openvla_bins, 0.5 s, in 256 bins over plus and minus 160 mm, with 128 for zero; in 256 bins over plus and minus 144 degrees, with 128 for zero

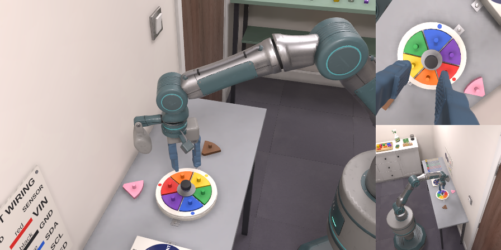R -27 110 1056, 4 75 66, -99 14 -10, 42. Camera 910, -4 -76 -65

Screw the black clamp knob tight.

done
